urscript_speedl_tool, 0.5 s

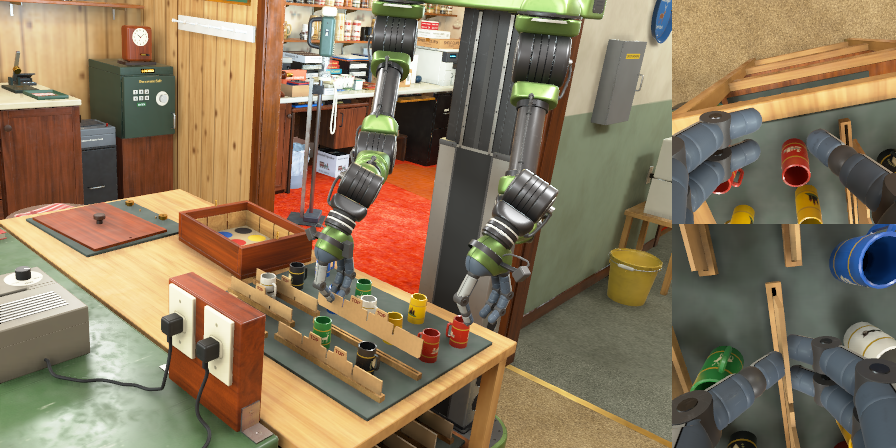R 44 584 1200, 6 100 6, 69 -9 72, 0, tips 0 -6 144, 12 8 146, -12 8 146. L 309 528 1048, 0 100 0, -87 0 -49, 30, tips 0 24 145, 12 -23 146, -12 -23 146. Base. Camera 675, 3 34 94, 100 -9 0

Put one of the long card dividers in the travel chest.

speedl(in_tool([0.149, 0.070, -0.083, -0.02, 0.00, -0.08]), a=5) # right
rq_move(255) # right
set_thumb([0.000, 0.000, 0.000]) # right
set_index([0.000, 0.000, 0.000]) # right
set_middle([0.000, 0.000, 0.000]) # right
speedl(in_tool([0.000, 0.000, 0.000, 0.00, 0.00, 0.00]), a=5) # left
rq_move(194) # left
set_thumb([0.000, 0.000, 0.000]) # left
set_index([0.000, 0.000, 0.000]) # left
set_middle([0.000, 0.000, 0.000]) # left
set_base([0.000, 0.000, 0.000])
